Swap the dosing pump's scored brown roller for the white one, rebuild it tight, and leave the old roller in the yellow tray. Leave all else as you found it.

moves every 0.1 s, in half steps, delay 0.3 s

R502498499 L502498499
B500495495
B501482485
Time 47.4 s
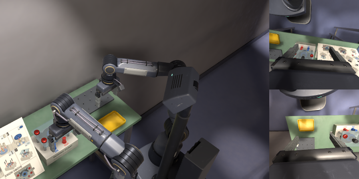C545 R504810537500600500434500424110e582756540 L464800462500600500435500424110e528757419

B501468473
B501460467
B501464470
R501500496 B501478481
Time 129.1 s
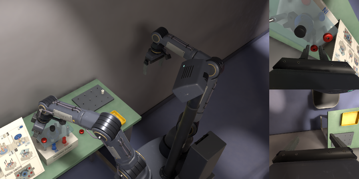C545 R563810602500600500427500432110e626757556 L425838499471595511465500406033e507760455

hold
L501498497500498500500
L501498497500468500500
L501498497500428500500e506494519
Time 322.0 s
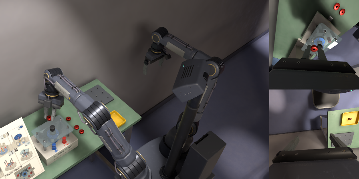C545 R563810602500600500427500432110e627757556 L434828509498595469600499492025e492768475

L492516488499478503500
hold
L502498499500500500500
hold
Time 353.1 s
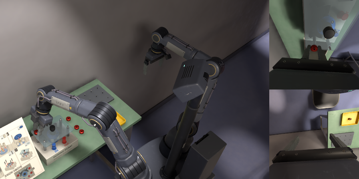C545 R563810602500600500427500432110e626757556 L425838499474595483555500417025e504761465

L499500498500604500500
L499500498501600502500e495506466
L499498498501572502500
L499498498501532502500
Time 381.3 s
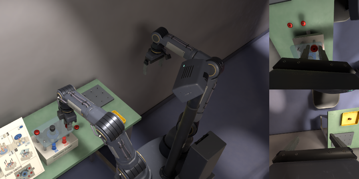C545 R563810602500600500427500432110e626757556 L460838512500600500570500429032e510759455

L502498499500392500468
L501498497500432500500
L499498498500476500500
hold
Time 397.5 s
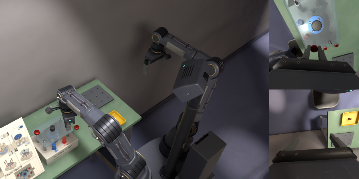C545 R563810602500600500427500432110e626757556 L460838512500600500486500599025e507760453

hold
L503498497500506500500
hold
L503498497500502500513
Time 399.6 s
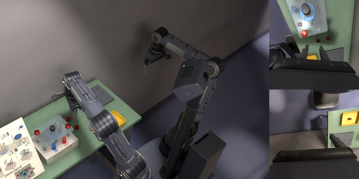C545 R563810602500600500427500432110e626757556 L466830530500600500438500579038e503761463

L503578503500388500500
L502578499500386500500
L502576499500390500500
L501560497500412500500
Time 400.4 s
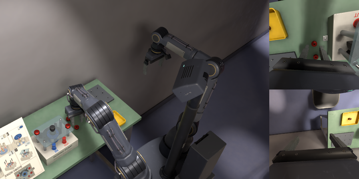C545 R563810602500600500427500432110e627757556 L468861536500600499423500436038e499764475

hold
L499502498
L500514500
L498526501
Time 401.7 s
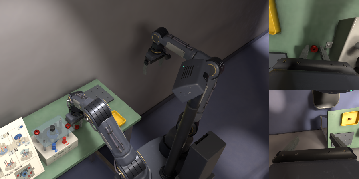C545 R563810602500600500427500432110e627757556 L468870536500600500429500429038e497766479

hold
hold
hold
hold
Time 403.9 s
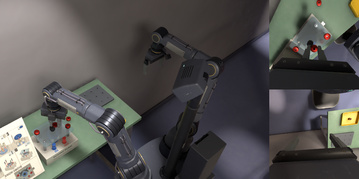C545 R563810602500600500427500432110e627757556 L443828499501600500600499508025e509759460

L494518487499478503500
L501504496500494500500
hold
hold
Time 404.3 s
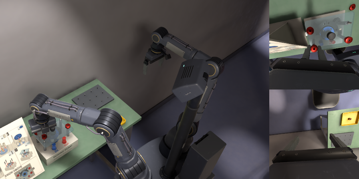C545 R563810602500600500427500432110e627757556 L436833488500600500585500553025e508759461

L503506501
L503514501
L502518499
L502514499
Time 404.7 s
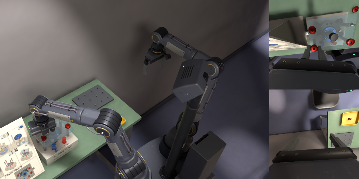C545 R563810602500600500427500432110e627757556 L436834488500600500584500554025e507759461

L502508499
hold
hold
L500502500501548502500
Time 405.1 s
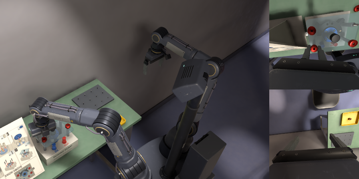C545 R563810602500600500427500432110e626757556 L436837488501600500584500554025e507760461

L500502500501598502500
L500502500501614502500
L500502500501616502500
L500502500501616502500
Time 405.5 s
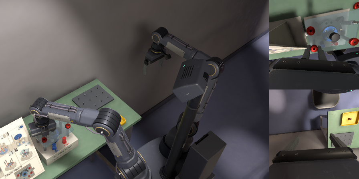C545 R563810602500600500427500432110e626757556 L436837488500600500595500532025e507760461

L500502500501618502500
L500500500503616501500
L500500500503618501500
L500500500501616502500
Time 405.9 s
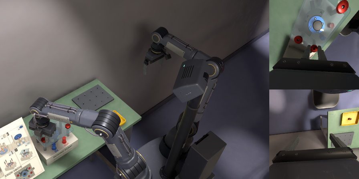C545 R563810602500600500427500432110e626757556 L436837488500600499586499448025e506760459

L500500500501618502500
L500500500501616502500
L500500500501616502500
L500500500502618499500
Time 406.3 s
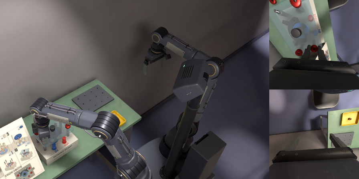C545 R563810602500600500427500432110e626757556 L436838488500600499514499401025e506761457

L500500500502620499500
L500500500503618501500
L500500500503616501500
L500500500501616502500
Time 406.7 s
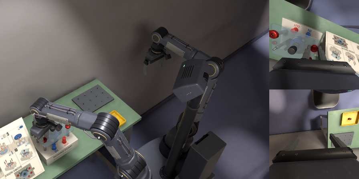C545 R563810602500600500427500432110e626757556 L436838488500600499433500426025e505761456

L500500500500618500500
L500500500500620500500
L500500500501620502500
L500500500501616502500
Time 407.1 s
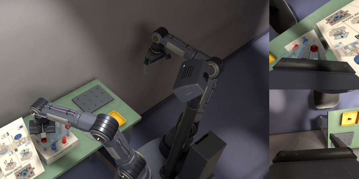C545 R563810602500600500427500432110e626757556 L436838488500600500400500503025e504761455

L500500500502616499500
L500500500502616499500
L500500500501610502500
L500500500501568502500
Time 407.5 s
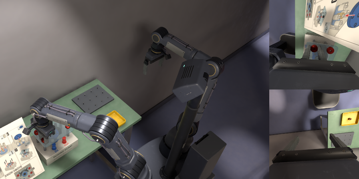C545 R563810602500600500427500432110e626757556 L436838488500600499439501579025e504762454

L500500500501526502500
hold
hold
L500500500502500499510
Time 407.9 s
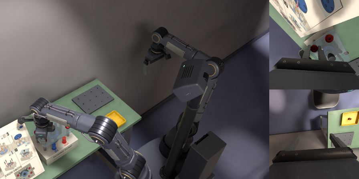C545 R563810602500600500427500432110e626757556 L436838488500600499498501600025e504762453

L500500500502500499508
hold
hold
L502498499501492502500
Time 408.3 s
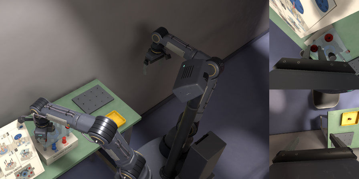C545 R563810602500600500427500432110e626757556 L436838488501600500499500600025e504762453

L502498499501450502500
L502498499500408500500
L502498499500388500500
L502498499500384500500
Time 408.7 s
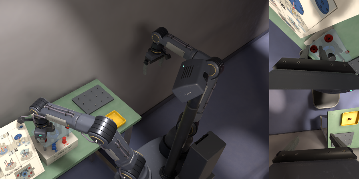C545 R563810602500600500427500432110e626757556 L436838489500600500492500600033e504762453

L504498499500386500500
L502498499500384500500
L502498499500384500500
L501498497499384498500
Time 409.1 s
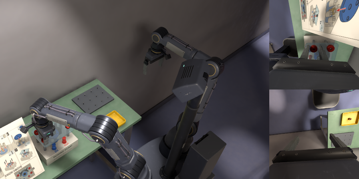C545 R563810602500600500427500432110e626757556 L436838489500600500420500560033e504761454

L502498499499386498500
L502500499500384500500
L502500499500384500500
L502498499500384500500
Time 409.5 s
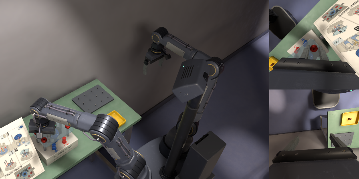C545 R563810602500600500427500432110e626757556 L436838488500600500403500477033e505761455

L502498499500382500500
L502498499500384500500
L502498499500384500500
L502498499500384500500
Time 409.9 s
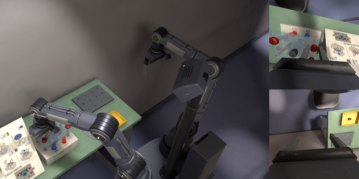C545 R563810602500600500427500432110e626757556 L436838489500600500455500411033e505761457

L502498499500382500500
L502498499500382500500
L502498499500384500500
L501498497500384500500
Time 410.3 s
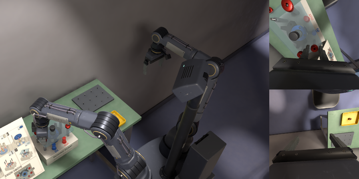C545 R563810602500600500427500432110e627757556 L436838489500600500540500408033e506760458

L501498497500386500500
L502498499500382500500
L502498499500382500500
L502500499500392500468
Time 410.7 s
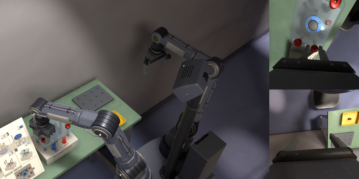C545 R563810602500600500427500432110e627757556 L436838488500600500596499472033e506760460

L502500499500432500500
hold
hold
hold
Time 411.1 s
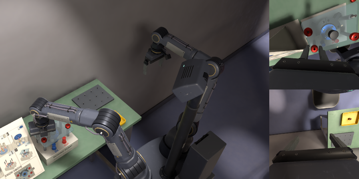C545 R563810602500600500427500432110e627757556 L436838489501600500586500551033e507760461

hold
L501498497501508502500
L501498497501548502500
L501498497500592500500
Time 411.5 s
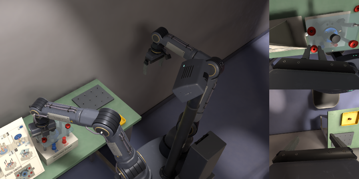C545 R563810602500600500427500432110e627757556 L436838489501600500584499554025e507760461

L501498497498612501500
L499498498501616502500
L499498498501616502500
L499498498501618502500
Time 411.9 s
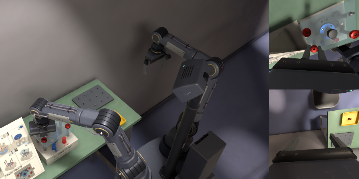C545 R563810602500600500427500432110e627757556 L436838489501600500599499511025e506760460

L499498498501614502500
L497498499501618502500
L497498499501618502500
L497498499501614502500
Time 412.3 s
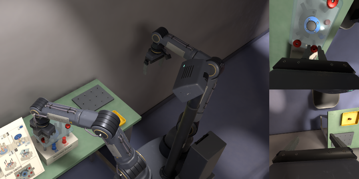C545 R563810602500600500427500432110e626757556 L436838489501600500572499431025e506760458

L497498499501616502500
L498498501503618501500
L498498501503616501500
L498498501503614501500
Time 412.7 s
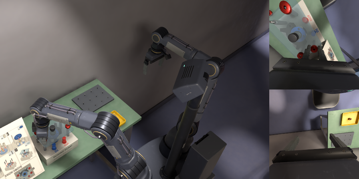C545 R563810602500600500427500432110e626757556 L436838488501600499492499400025e505761457

L498498501503614501500
L499498503503618501500
L499498503503616501500
L499498503503618501500
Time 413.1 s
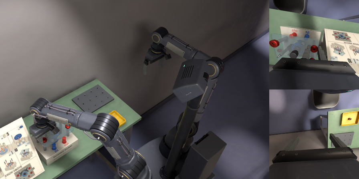C545 R563810602500600500427500432110e626757556 L436838488501600499418500442025e505761455

L499498503502616499500
L501498502502618499500
L501498502503618501500
L501498502501618502500
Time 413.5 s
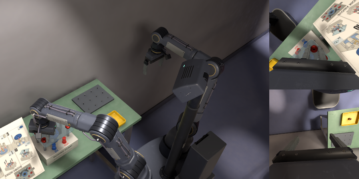C545 R563810602500600500427500432110e626757556 L436838488500600499403500526025e504762454

L501498502500616500500
L503498501502608499500
L503498501503568501500
L503498501500524500500
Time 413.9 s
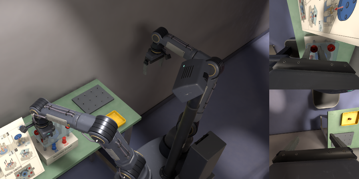C545 R563810602500600500427500432110e626757556 L436838488500600499458501591025e504762453

hold
hold
L503498501502500499510
L503498501502500499508
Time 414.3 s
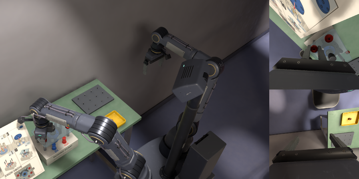C545 R563810602500600500427500432110e626757556 L436838488500600499498501600025e503762453

hold
hold
L501498497501492502500
L501498497500452500500
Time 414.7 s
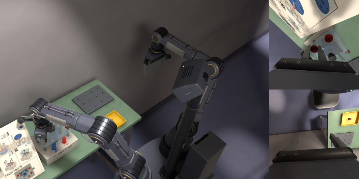C545 R563810602500600500427500432110e626757556 L436838489501600500499500600033e503762453

L504498499500408500500
L502498499500390500500
L502498499500384500500
L502498499500384500500
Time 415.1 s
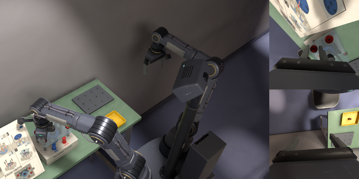C545 R563810602500600500427500432110e627757556 L436838489500600500474500596033e504762453

L502498499500386500500
L501498497499386498500
L502500499499382498500
L502500499500382500500
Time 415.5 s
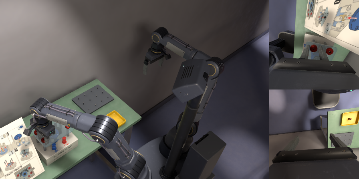C545 R563810602500600500427500432110e627757556 L436838489500600500414500551033e504762454

L502498499500382500500
L502498499500386500500
L502498499500384500500
L502498499500382500500
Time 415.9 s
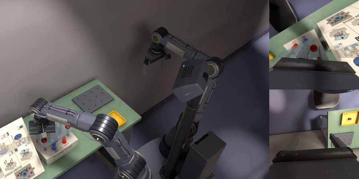C545 R563810602500600500427500432110e626757556 L436838489500600500410500456033e505761455

L501498497500384500500
L502498499500386500500
L502498499500384500500
L502500499500384500500
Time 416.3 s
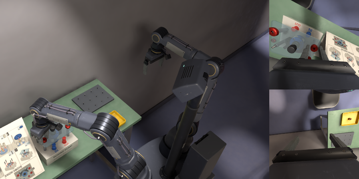C545 R563810602500600500427500432110e626757556 L436838489500600500476500403033e505761457

L502500499500382500500
L502498499500386500500
L502498499500386500500
L502498499500386500500
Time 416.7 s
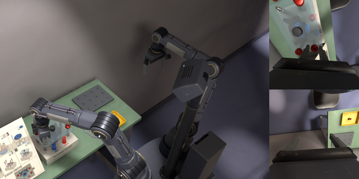C545 R563810602500600500427500432110e626757556 L436838489500600500560500420033e506760458

L502498499500382500500
L502498499500382500500
L501498497500394500468
L501498497500432500500
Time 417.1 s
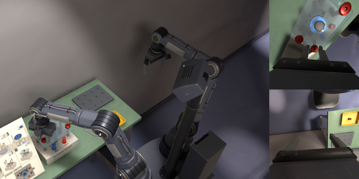C545 R563810602500600500427500432110e627757556 L436838489500600499600500494033e506760460

L502500499501478502500
hold
L501498497500500500500
hold
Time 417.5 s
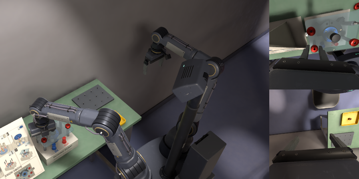C545 R563810602500600500427500432110e627757556 L436838489500600500584500554029e507760461

L501498497500508500500
L501498497500550500500
L501498497500592500500
L501498497501614502500
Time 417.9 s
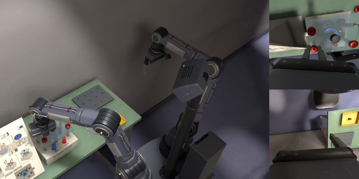C545 R563810602500600500427500432110e627757556 L436838489500600500584500554025e507760461

L501498497501614502500
L499498498500616500500
L499498498501616502500
L499498498501614502500
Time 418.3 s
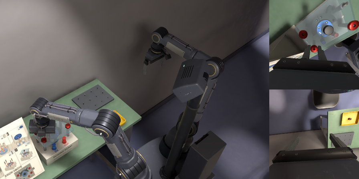C545 R563810602500600500427500432110e627757556 L436838489500600500599500489025e506760459

L497498499501618502500
L497498499501618502500
L497498499501618502500
L497498499503614501500
